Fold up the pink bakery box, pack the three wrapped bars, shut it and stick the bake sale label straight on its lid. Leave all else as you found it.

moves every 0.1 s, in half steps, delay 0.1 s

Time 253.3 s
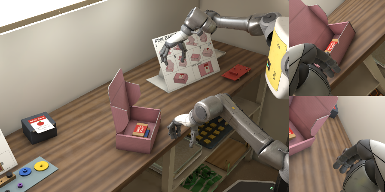C530 R540701673506600500401506487064t512511634i525591636m507591635r489591632e592679756 L543731554500600500565500424064t512489633i525409635m506409636r489409631e628705486

R531454621501504499500
R531456621500506500500
R529456622501508501500
R528458623501508501500e625430552
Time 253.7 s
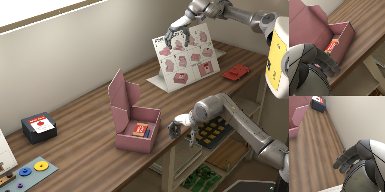C530 R546691699506600500401506490064t512511634i525591636m507591635r489591632e614668773 L543731554500600500565500424064t512489633i525409635m506409636r489409631e628705486

R528462623500510500500e624422536
R528466623500512500500e625414522
R528470623501514501500e626396505
R527476613501514501500e617364481
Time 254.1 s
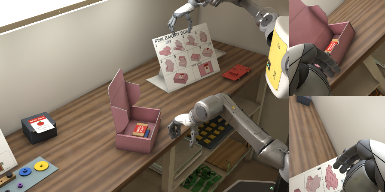C530 R552683725505600499400505497064t512511634i525591636m507591635r489591632e642652782 L543731554500600500565500424064t512489633i525409635m506409636r489409631e628705486

R523482600503514500500e596334451
R522486599503516500500e573348437
R525486615501520501500e560390441
R529494625500524503500
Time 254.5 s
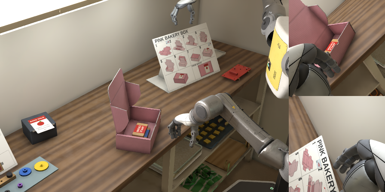C530 R556679748505600500400505507064t512511634i525591636m507591635r489591632e664620773 L544731554500600500565500424064t512489633i525409635m506409636r489409631e628705486

R533504629500528503500
R532516628501530501500
R530528623503532500500
R529540619503532500500
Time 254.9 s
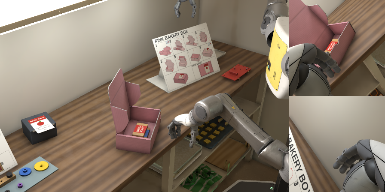C530 R561680775503600498404503526064t512511634i525591636m507591635r489591632e671608765 L543731554500600500565500424064t512489633i525409635m506409636r489409631e628705486

R527550616503532500500
R525560612503530500500
R526570609503528500500
R526576603501522501500
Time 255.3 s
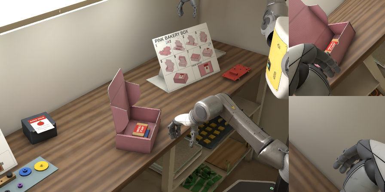C530 R567690800502600498412503548064t512511634i525591636m507591635r489591632e670610767 L543731554500600500565500424064t512489633i525409635m506409636r489409631e628705486

R527580599501516501500
R531584594503510500500
R534588591503506500500
R536590588503504500500
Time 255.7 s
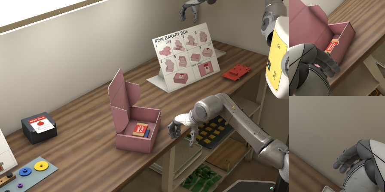C530 R572706822501600498419502558064t512511634i525591636m507591635r489591632e666619773 L543731554500600500565500424064t512489633i525409635m506409636r489409631e628705486

R538592584
R540590580
R540584571501500501500
R538572560
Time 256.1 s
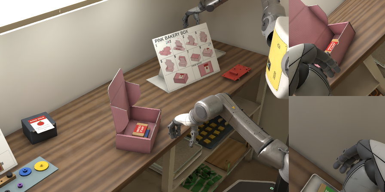C530 R580724840501600499420501560064t512511634i525591636m507591635r489591632e662632778 L543731554500600500565500424064t512489633i525409635m506409636r489409631e628705486

R533560548
R525542534
R513520515
R504504502
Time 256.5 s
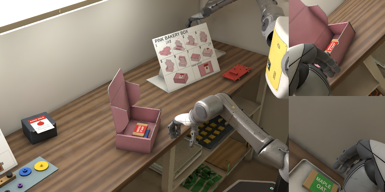C530 R586737852500600499420500559064t512511634i525591636m507591635r489591632e659643782 L543731554500600500565500424064t512489633i525409635m506409636r489409631e628705486

hold
hold
hold
hold
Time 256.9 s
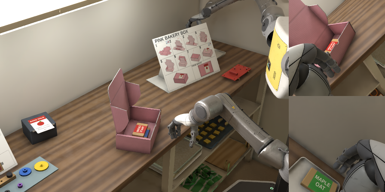C530 R587738852500600500420500560064t512511634i525591636m507591635r489591632e659644782 L543731554500600500565500424064t512489633i525409635m506409636r489409631e628705486

R502496496
hold
R502496496
hold
hold
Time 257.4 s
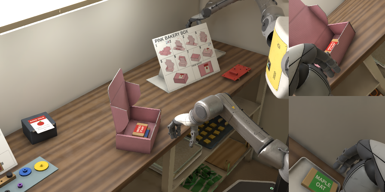C530 R586738852500600500420500559064t512511634i525591636m507591635r489591632e659644782 L543731554500600500565500424064t512489633i525409635m506409636r489409631e628705486

R494526503500502500500
R487554509501504501500
R484568509
R488560508500502500500
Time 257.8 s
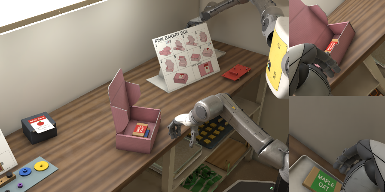C530 R584745853500600500421500561064t512511634i525591636m507591635r489591632e658649783 L543731554500600500565500424064t512489633i525409635m506409636r489409631e628705486

R496550504
R500538500
R504522496
R509510492
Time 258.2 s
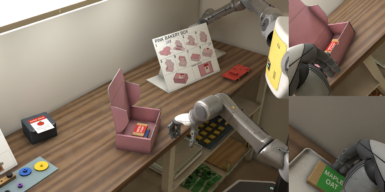C530 R583756854500600499421501561064t512511634i525591636m507591635r489591632e655660784 L543731554500600500565500424064t512489633i525409635m506409636r489409631e628705486

R509506492
R507506493
R506508495
R504508496
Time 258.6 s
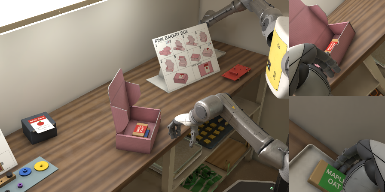C530 R584758853500600499421500561064t512511634i525591636m507591635r489591632e655660784 L543731554500600500565500424064t512489633i525409635m506409636r489409631e628705486

R503504497
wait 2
Rt501504500i499498500m500497500r500497500
Rt501506500i499496500m500495500r500495500
Ri500496500
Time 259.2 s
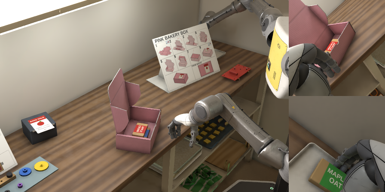C530 R584759853500600500421500561063t512512634i525591636m507591635r489591632e655661784 L543731554500600500565500424064t512489633i525409635m506409636r489409631e628705486

Rt501504500i500495500m500495500r500495500
Rt501504500i500495500m500495500r500495500
Ri500495500m500495500r500495500
Rt500499500i500495500m500499500r500495500
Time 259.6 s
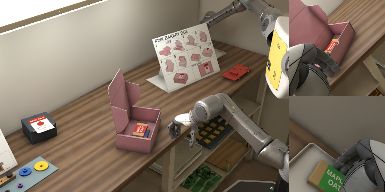C530 R584759853500600500421500561052t513518634i525586636m507585635r489584632e655661784 L543731554500600500565500424064t512489633i525409635m506409636r489409631e628705486

Ri500494500m500501500r500499500
Ri500494500
Ri500497500
Rt500506500m500498500r500498499
